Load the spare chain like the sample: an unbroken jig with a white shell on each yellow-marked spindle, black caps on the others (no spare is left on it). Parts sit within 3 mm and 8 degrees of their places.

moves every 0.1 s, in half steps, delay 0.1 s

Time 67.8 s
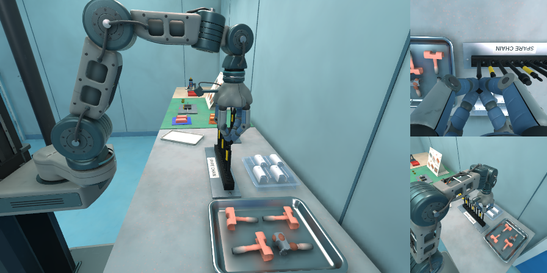C524 R519559385500600500565500576005t500489658i512500657m500514658r488500657e449488369

R500504502
R500504500
R500506500
R500506500
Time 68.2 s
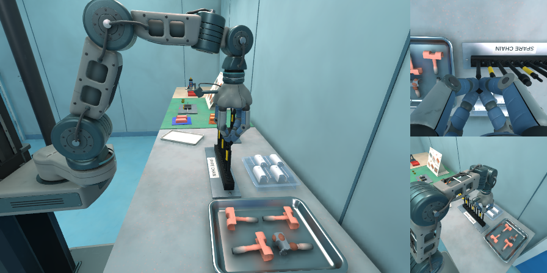C524 R519560386500600500565500576005t500489658i512500657m500514658r488500657e449488369

R500508500
R500510500
R500512500
R500512500
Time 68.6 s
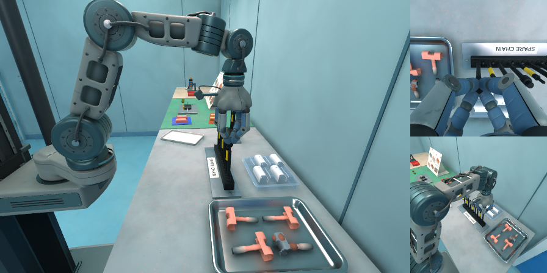C524 R519562386500600500565500576005t500489658i512500657m500514658r488500657e449488369

R500512500
R500510500
R500510500
R500510500
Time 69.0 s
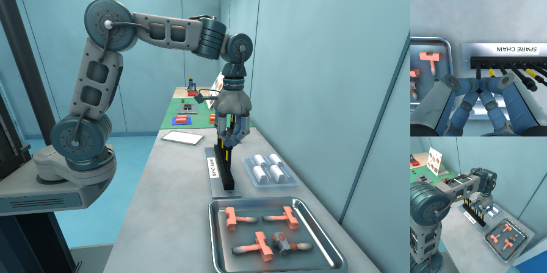C524 R519564386500600500565500576005t500489658i512500657m500514658r488500657e449488369

hold
hold
hold
Rt500508496i494501497m501484492r505501497
Rt500486504i512501505m501507502r488501505
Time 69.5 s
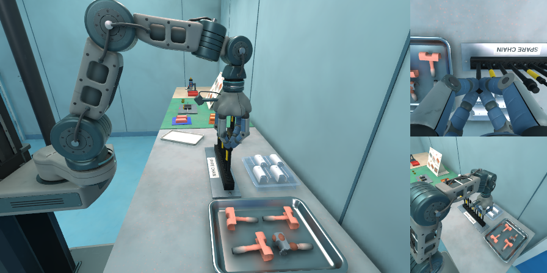C524 R519565386500600500565500576005t500489658i512500657m500514658r488500657e450488369

Rt500457508i569500505m500539508r431500505
R500502500t500430503i596500491m500562505r403500491
Rt500442497i591500477m500562499r409500477
Rt500466494m500541495
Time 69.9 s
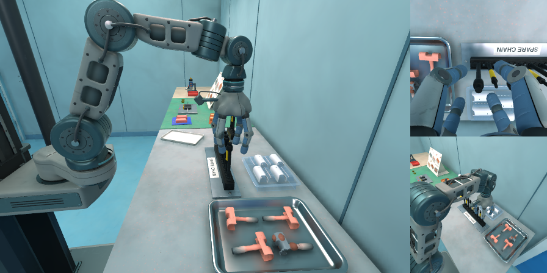C524 R519565386500600500565500576079t500447666i568500666m500545666r431500665e450488369

Rt500481494m500527492r477500484
Ri511500491r490500491
hold
R500488500t500510499m500492499
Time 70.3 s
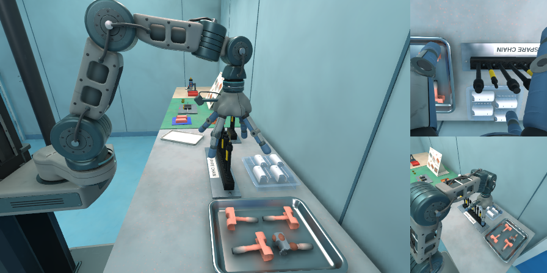C524 R519565386500600500565500576160t500408658i621500641m500590659r379500641e450488369

R500470500m500489500r499500499
R499452496500512500500t500510499m500489499
R498440486500534500500t500511499m500490499
R498448473500554498500t500512500m500489500
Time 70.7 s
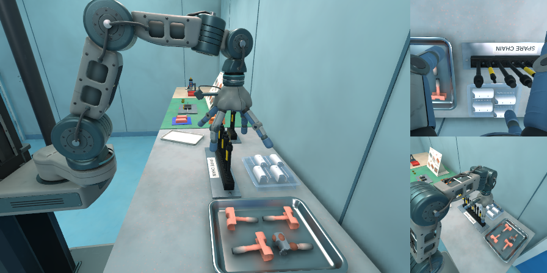C524 R519560385500600500568500574144t500418658i624500638m500582658r376500638e449488369

R496468465500566498500t500512500m500488500
R494490459500572500500t500513500m500488500
R495502455500572500500t500512500m500488500
R497512455500572498500t500512500m500488500
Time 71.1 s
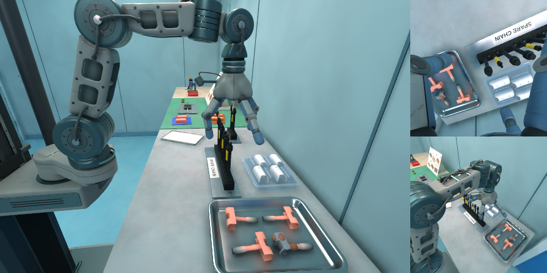C524 R518552379501600500593499537115t500434657i624500638m500568657r376500638e446486368

R495516457500572498500t500512500m500488500
R494520459500574498500t500512500m500488500
R496524461502574498500t500506500m500488500
R496526461502572498500t500505500m500495500e495500483
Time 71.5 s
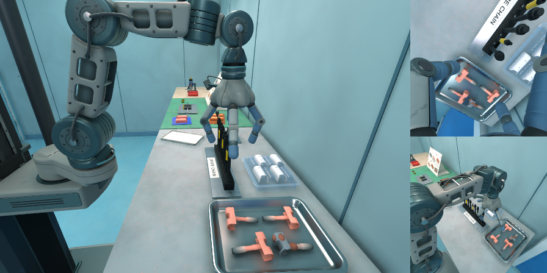C524 R517556369502600500599498485085t500449657i624500638m500554658r376500638e444486366

R496526463502572498500t500503500m500495500e497500483
R496528463502572498500t500503499m500495499
R497530465502572498500t500509498i497500502m500485497r504500504
R495530467502574498500t500503499i499500500m500495499r500500501
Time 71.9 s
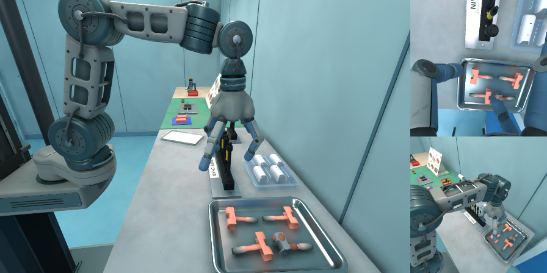C524 R517561362503600500577497437073t500454657i624500638m500546657r376500638e443485363

R495532467502574498500t500498501i501500499m500502501r499500499
R495534469502572498500
R497536469502572498500r499500499
R497546467502562498500
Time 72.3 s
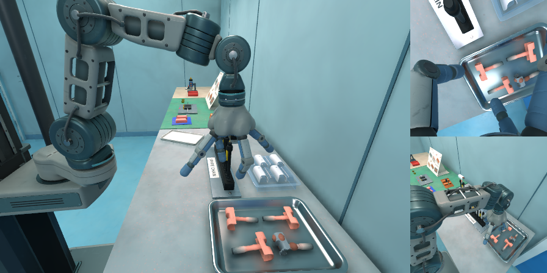C524 R516568354504600500534498406068t500456657i624500638m500543657r376500638e443485362

R496562465502544498500
R497566471502524498500
R498554486
R500534498
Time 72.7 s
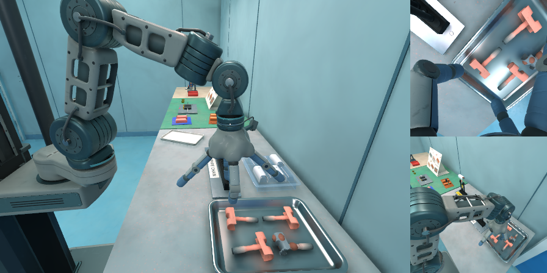C524 R515580348505600500500500400070t500455657i624500638m500544658r376500638e447487359

R500514500498500500500
R500502500
hold
hold
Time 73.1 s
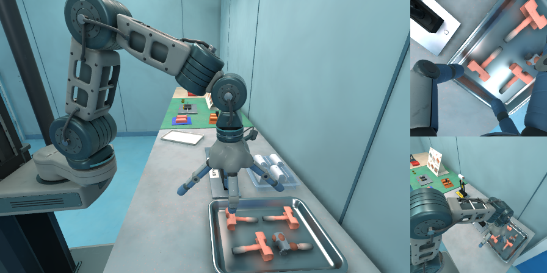C524 R515584347505600500499500400070t500455657i624500638m500544658r376500638e448487359

R500520500
R502542500
R504562501
R504568501
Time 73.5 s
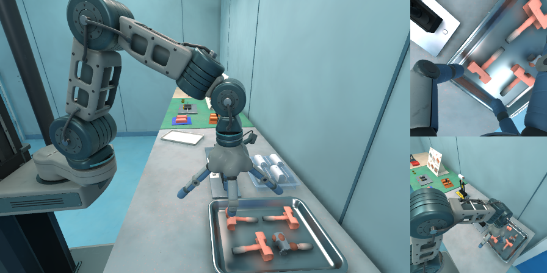C524 R515589347505600500500500400070t500455657i624500638m500544658r376500638e450488359

R502560500
R500544500
R500522500
hold
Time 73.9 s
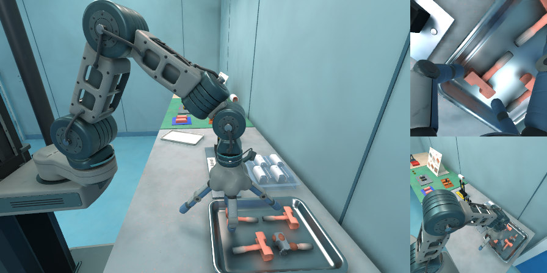C524 R516601347505600500500500400070t500455657i624500638m500544658r376500638e456492358

R500500500
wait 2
Rt500505500m500495500
hold
Rt500505500m500495500
